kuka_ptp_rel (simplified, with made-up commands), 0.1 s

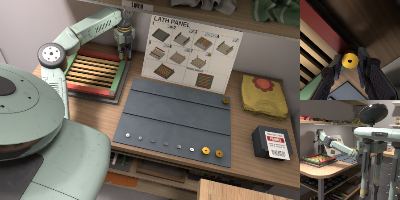R joints -37 113 91 67 68 98 -85, 832 19 881, 0 0 -100, 81 -59 0, 27. Torso joints 503. Base. Camera -45 -306 1682, 62 12 -77, 28 -96 8

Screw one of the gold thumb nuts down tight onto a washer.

PTP_REL {A1 0.00, A2 -0.63, A3 -0.97, A4 0.02, A5 0.91, A6 0.60, A7 11.69}
GRIP(17.6)
